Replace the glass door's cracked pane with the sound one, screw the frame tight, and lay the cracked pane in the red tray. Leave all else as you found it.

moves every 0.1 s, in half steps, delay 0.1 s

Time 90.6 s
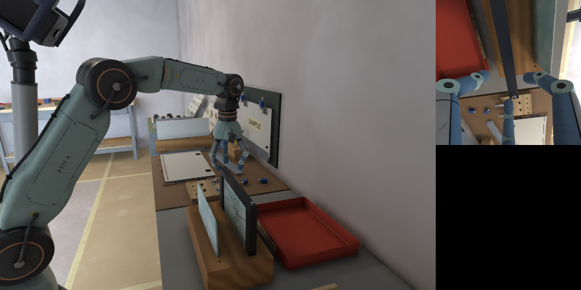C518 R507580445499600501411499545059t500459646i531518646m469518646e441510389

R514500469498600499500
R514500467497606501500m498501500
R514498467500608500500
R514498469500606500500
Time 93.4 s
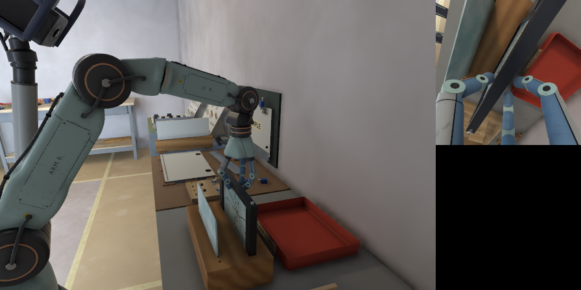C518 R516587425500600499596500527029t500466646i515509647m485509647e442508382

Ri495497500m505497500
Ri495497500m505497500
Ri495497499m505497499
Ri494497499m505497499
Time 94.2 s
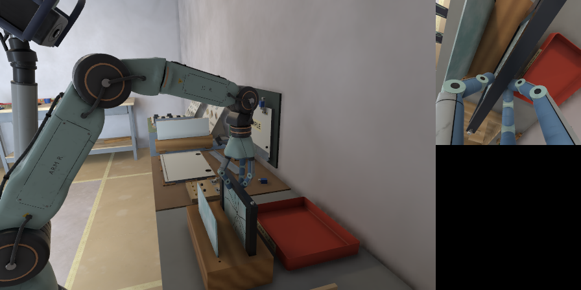C518 R516587425500600500596500527015t500467646i506503646m493503646e442508382

Rt500505499i492497496m508497496
Rt500511496i484492489m515492489
Rt500516494i479489484m520489484
Rm519490485
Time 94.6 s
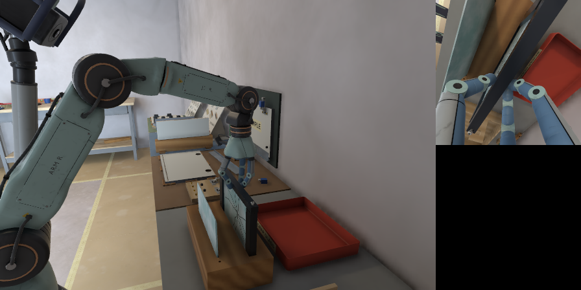C518 R516587425500600499596500527012t500470646i505502647m494502647e442508382

Rt500516494i479489484m521490485
Ri479489485
hold
hold
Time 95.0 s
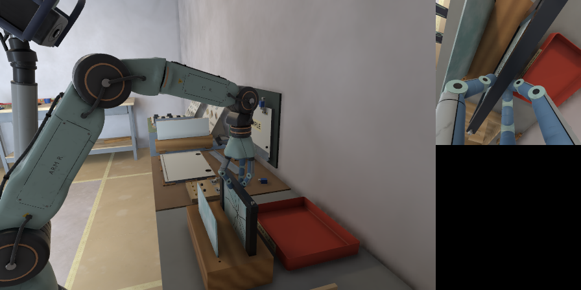C518 R516588425500600500596500527010t500471646i505501646m495501646e442508382

R500494500
R500488500
R500480500
R500474500
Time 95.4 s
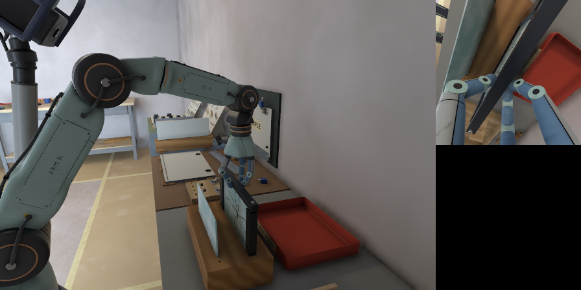C518 R516586425500600500596500527010t500471646i505501646m495501646e441508381

R500474500
R500478500
R500488500
hold
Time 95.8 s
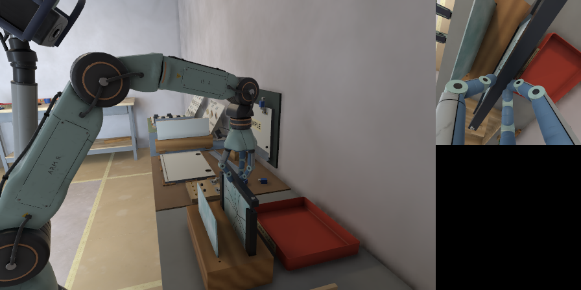C518 R516581425500600500596500527010t500471646i505501646m495502646e441508381

hold
hold
R489500496
R476500491
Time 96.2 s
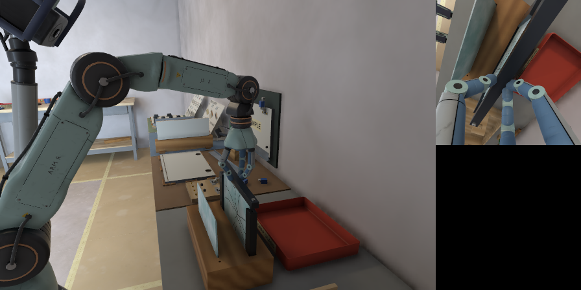C518 R516581425500600500596500527010t500471646i505501646m495502646e441508381

R453498483
R431498474497500501500
R412498466496500500500
R403498462496500500500
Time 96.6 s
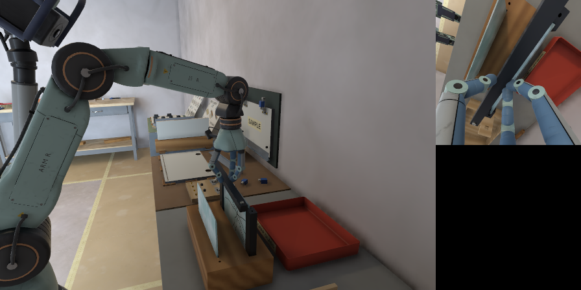C518 R506581421500600499596500527010t500471646i505501646m495502646e433503377

R399498463496502500500
R399500463496502500500
R404508465
R416518467497500501500
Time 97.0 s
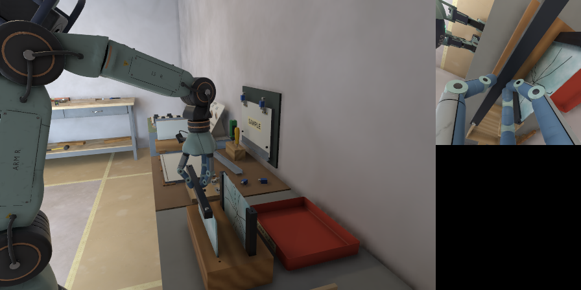C518 R485581413501600496596500527010t500471646i505501646m495502646e416495366

R434538476
R455556483497500501500
R474576490
R487592495
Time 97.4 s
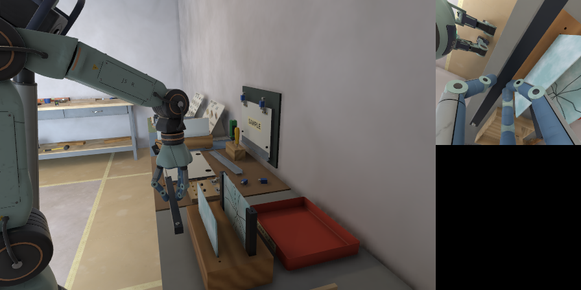C518 R470589408502600494596500527010t500471646i505501646m495502646e407494360

R494604498
R498604499
R497606501
R497608501500500500500
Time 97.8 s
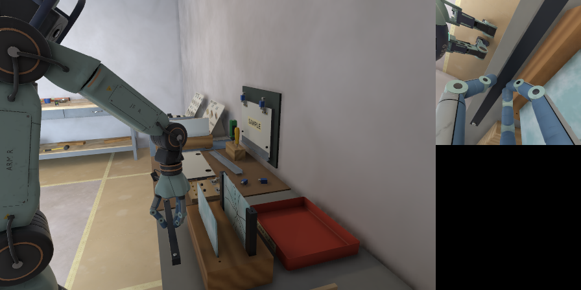C518 R468611407501600494596501527010t500471646i505501646m495502646e415495366

R500602500
R500592500
R498566499
R500534500
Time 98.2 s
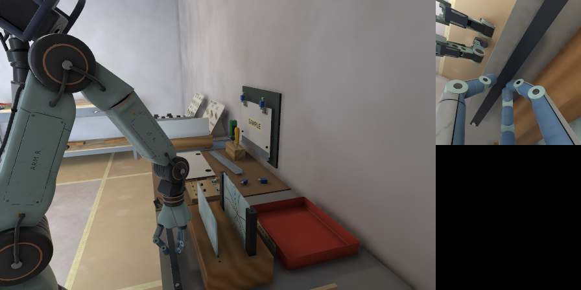C518 R468633407501600494596501527010t500471646i505501646m495502646e429501377

R500516500
R500512500
R500506500
hold
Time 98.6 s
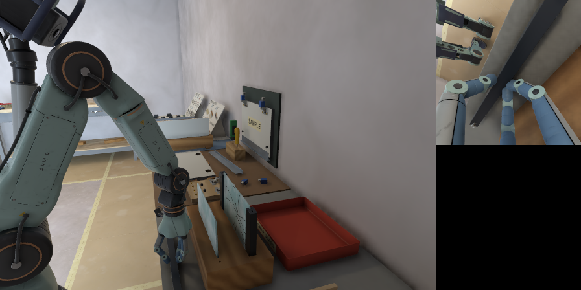C518 R468639407501600494596501527010t500471646i505501646m495502646e433503380

hold
R500500500t500512496i484492489m516492490
Rt500504499i494497497m506497497
Rt500499500i501500500m499500500
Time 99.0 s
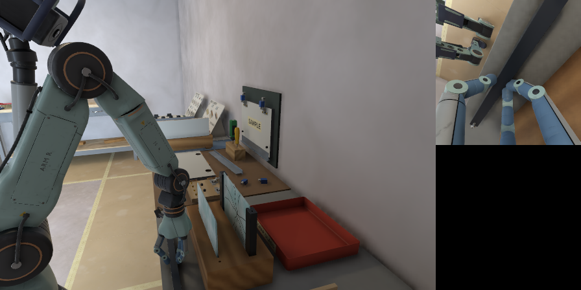C518 R468640407501600494596501527010t500471646i505501646m495502646e433503380

Rt500497500i503501500m497501500
Rt500496499i504502499m496502499
Rt500485500i521513500m479513500
Ri522514500m479513500
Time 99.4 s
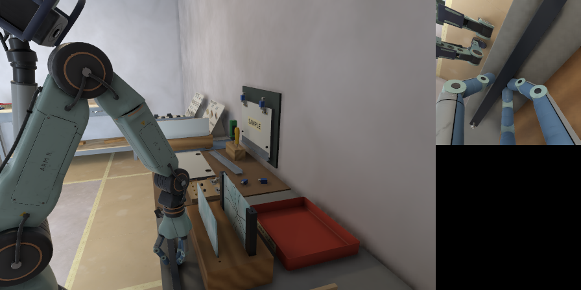C518 R468640407501600494596501527017t500467646i508503647m492503646e433503380

Rt500494500m483511500
Rt500504500
Rt500508500i503502500
Rt500509500
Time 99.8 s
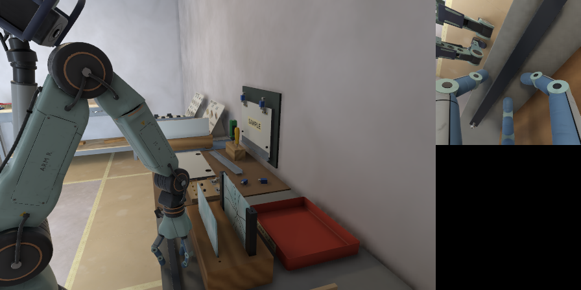C518 R468640407501600494596501527055t500457646i528516647m472515646e433503380

hold
Rt500504500
hold
R500498500
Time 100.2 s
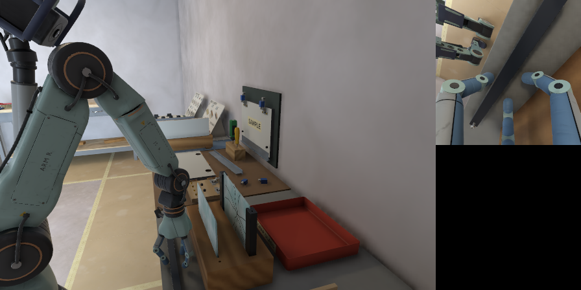C518 R468640407501600494596501527051t500466646i529516647m471516646e433503380

R500488500
R500476500
R500458500
R500438500t500504500i496498500m504498500
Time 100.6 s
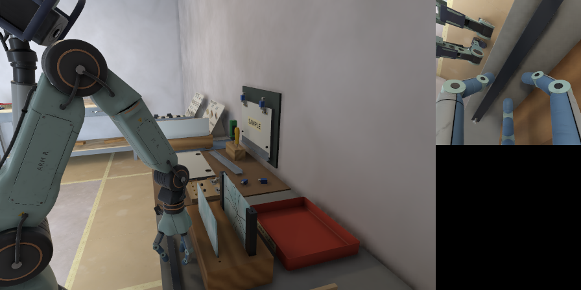C518 R468636407501600494596501527050t500467646i529516647m471516646e431502378

R500416500t500503499i495497498m505498499
R502400501t500503500i497498500m503499500
R502392501t500504499i494497498m505497498
R502394501t500510498i488493496m512493496
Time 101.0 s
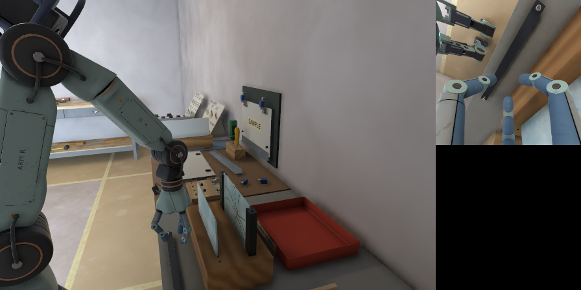C518 R468616407501600494596500527042t500470646i525514646m475515646e419497370

R504394501t500501500i497499500m502499500
R506400502t500497501i504503502m496502502
R517412506t500495502
R532424512
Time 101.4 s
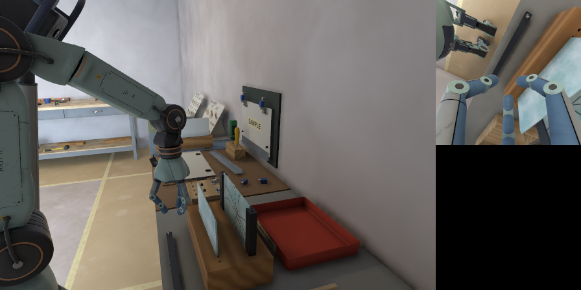C518 R469594407501600494596500527036t500472646i522513646m477513646e408494361

R551442519502500501500
R566462524504500501500
R583480530504500501500
R596492535
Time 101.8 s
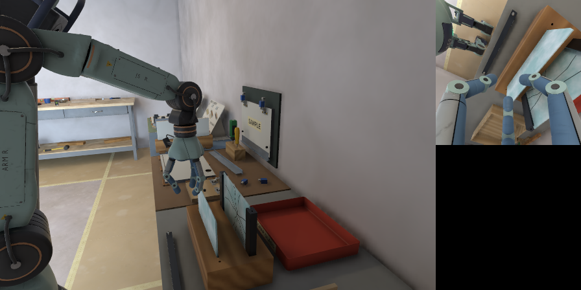C518 R481582412500600496596501527041t500471647i524514646m475514646e412494363

R599500537504500501500
R599502537504500500500
R590502533504500500500
R578500531
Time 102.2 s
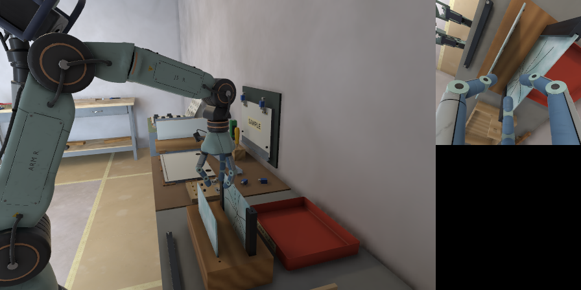C518 R502582419499600498596501527041t500471647i525515646m475514646e428500374

R554502520503500499500
R532502512
R515500506
hold
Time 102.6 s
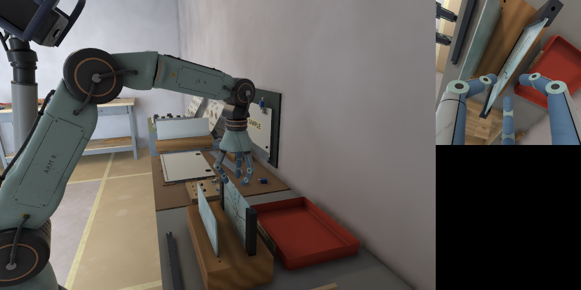C518 R512582423499600500596501527041t500471647i525515646m475514646e438506380

hold
hold
R498510499
R497522501501498498500
R499536502
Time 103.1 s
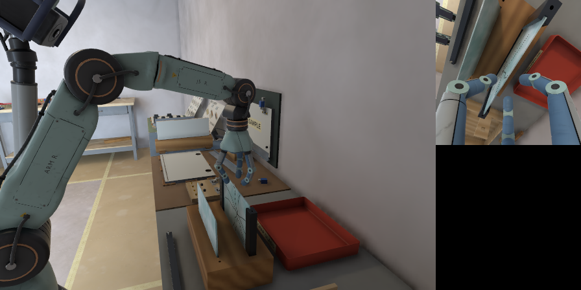C518 R513583423499600500596501527041t500471647i525515646m475514646e439506380

R500544500t500505500i496497500m504498500
R500548500
R500546500t500505500i496497500m504498500
R500538500t500505500i496498500m504498500
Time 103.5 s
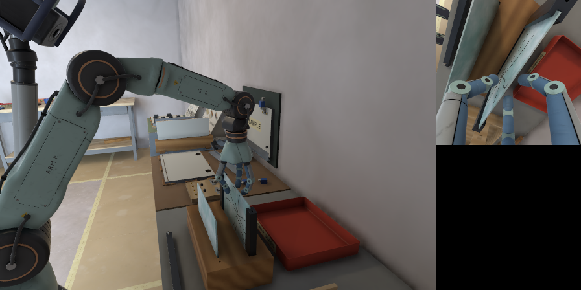C518 R513592424500600500596500528035t500475647i522513647m477513646e440507381

R500528500t500505500i496498500m504498500
Rt500505500i496498500m504498500
R500504500t500505500i496497500m504498500
Rt500505500i496497500m504498500
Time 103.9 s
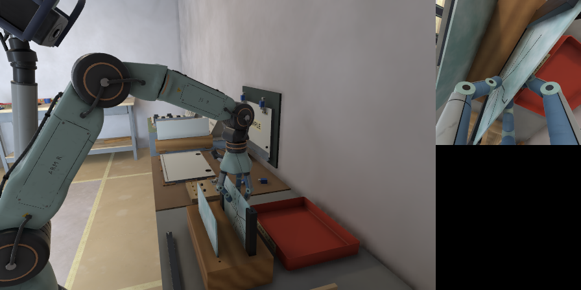C518 R512598424500600500596500528025t500480647i518510647m481511646e441508381

Rt500505500i496497500m504498500
Rt500505500i495498500m504498500
Rt500505500i495498500m504498500
Rt500505500i495498500m504498500
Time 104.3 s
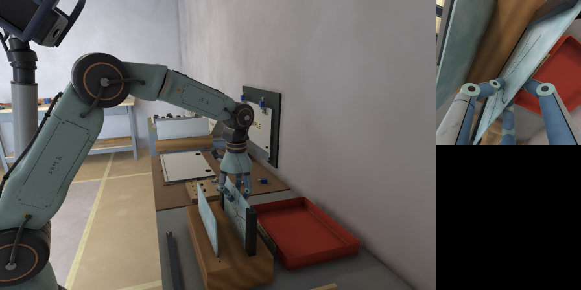C518 R513598424500600500596500528013t500487647i513507647m486508646e441508381

Rt500501500i495497500m504497500
Ri495496499m504497500
Ri494496499m500499500
Rt500505498i496497498m503498498
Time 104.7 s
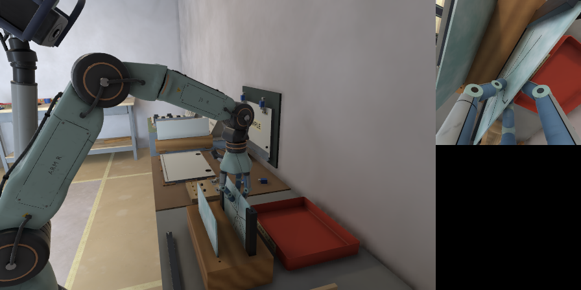C518 R512598424500600500596500528006t500488647i509506648m490506647e441508381

Rt500511495i490494493m509494494
Rt500515492i485490488m516491490
Rt500516491i484489487m516490489
R500498500t500515492i486489489
R500488500m514491490
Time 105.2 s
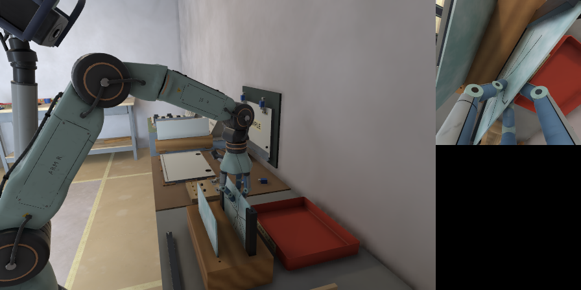C518 R513598424500600500596500528001t500490647i504505645m493505645e441508381

R500476500
R500454500
R500432500
R500420500
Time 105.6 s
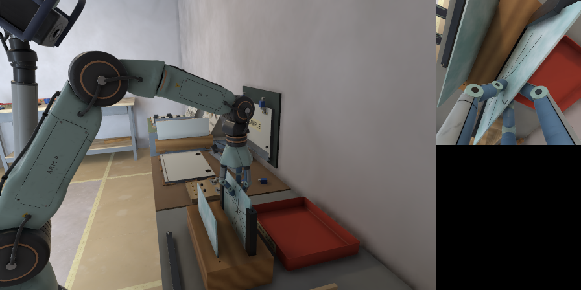C518 R513592424500600500596500528001t500490647i504505646m493505645e440507381

R498416499
R500416500
R500416500
R500416500
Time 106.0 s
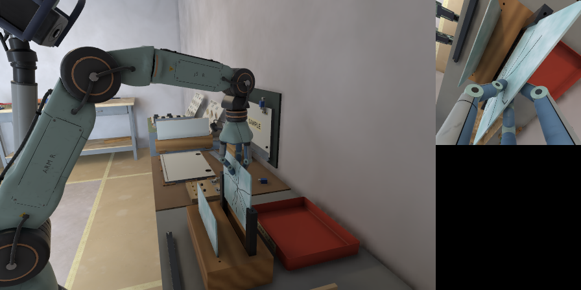C518 R512574424500600500596500528001t500490647i504505646m493505645e438505379

R500416500
R501420498
R501428498i487489490m515491490
R500444500
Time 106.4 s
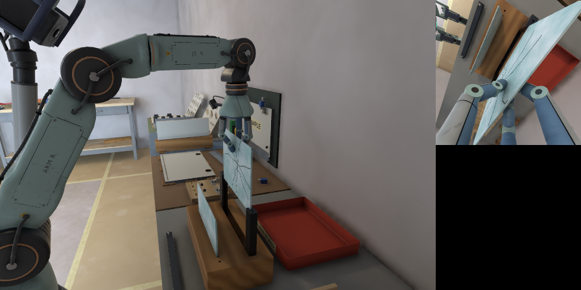C518 R512556423500600500596500528001t500490647i504505646m493505645e438505379

R500464500
R500482500
hold
hold
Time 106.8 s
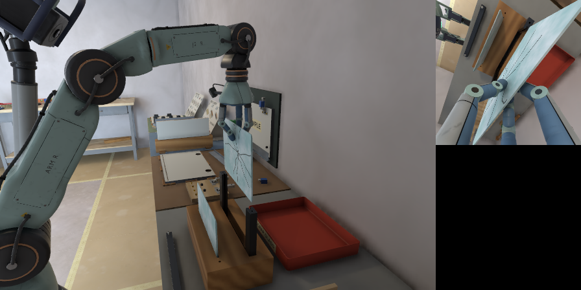C518 R512550423500600500596500528001t500490647i505505646m493505645e439506380

hold
hold
R519498505503500492500
R544500514505500487500
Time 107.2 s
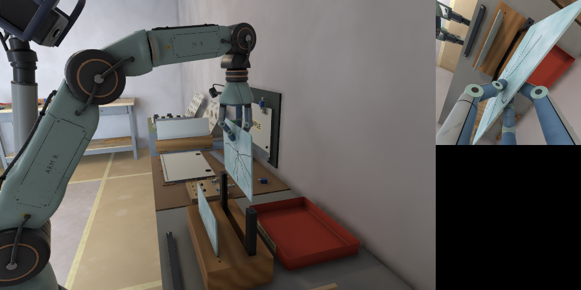C518 R513550424501600501596499528001t500490647i505505646m493505645e439506380

R564512522505500481500
R578526526506502477500t500516491i488489490m514491490
R580544527506502477500
R578556525506500479500
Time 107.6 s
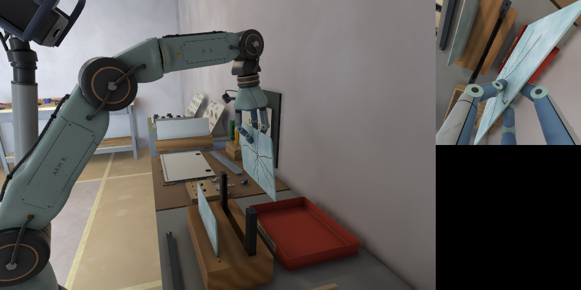C518 R528554428515599505595484526001t500490647i505505646m493505645e444510383

R576564526506500479500t500515492i485489489
R576564526508500479500
R574562525508500479500
R576564524506500479500
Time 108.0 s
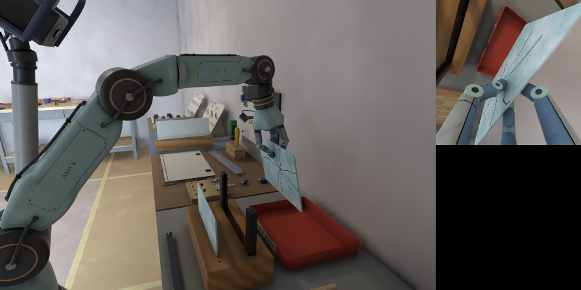C518 R545568434529595509592470525001t500490647i505505646m493505645e450515386

R576564524506500479500
R576564526506500479500
R574562525506500479500
R574562525506500479500
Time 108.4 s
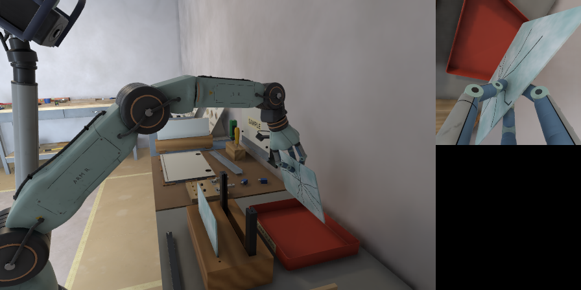C518 R562582439542590512587456524001t500490647i505505646m493505645e458524390

R566556522507500481500
R555546518506500485500
R540530513504500489500
R524516509503500491500
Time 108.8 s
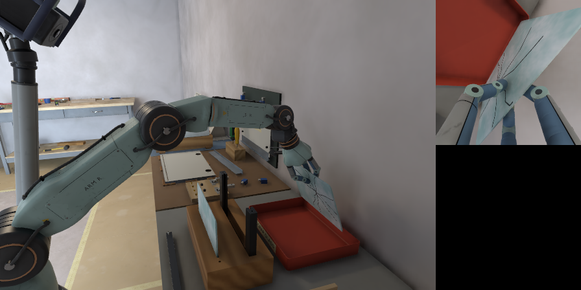C518 R576594444552584515581446522001t500490647i505505646m493505645e465535394

R509504503
hold
hold
hold
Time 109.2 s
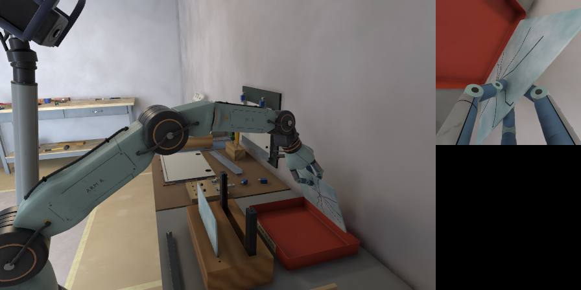C518 R578596445554583516580444522001t500490647i505505646m493505645e467537394

R504508500
R510518502
R516532502499500497500
R521538501
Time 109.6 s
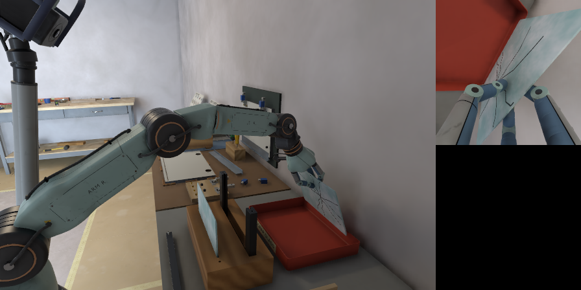C518 R579599445554582516580443522001t500490647i505505646m493505645e468539395

R521540501
R518534502
R514524503
R510516502
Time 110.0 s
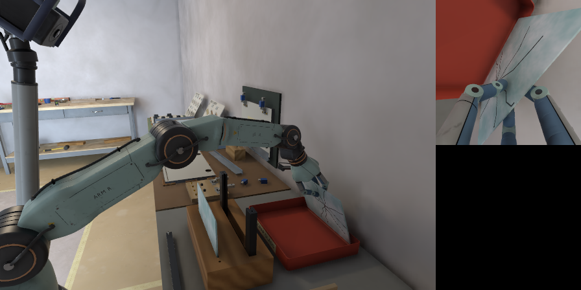C518 R584607445555582515579443522001t500490647i505505646m493505645e472547396

R506506502
R502504501500502500500i485489489
R502500501499500502500t500510494i490492492m509493493
R502498501499500502500t500501498i501498497m500498498
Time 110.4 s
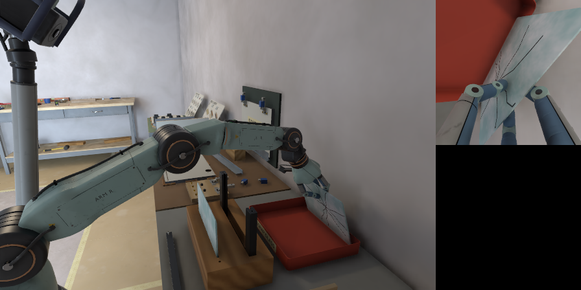C518 R585609445555582515579443522001t500491646i505506646m494506645e473550397

R496500499499500502500t500493500i509502500m493502501
R486504497499500502500i510502501m492502502
R481508495499500504500t500491501i512504502m489504502
R479512494498500506500t500492500i508504501
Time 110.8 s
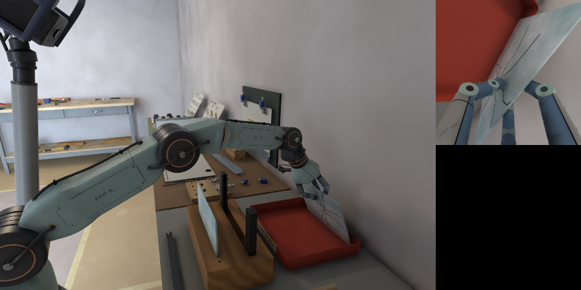C518 R583609445553583514580445522014t500484647i513507646m487507646e473549397

R479518494498500506500t500492500m495503500
R481518495498500506500t500493499i504503500m496503500
R481518495500500506500
R481520495500500506500t500497499i504502500m496502500
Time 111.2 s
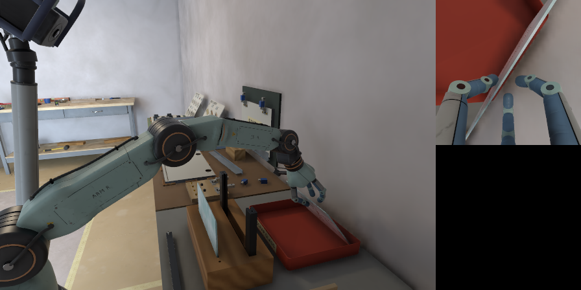C518 R578613444550586513583449523033t500472647i520511647m480511647e471545396

R479518492498500506500
R479518494t500499499i504502500m496502500
R479520494499500504500t500501499
R477524494498500506500t500500499i504503500m496502500
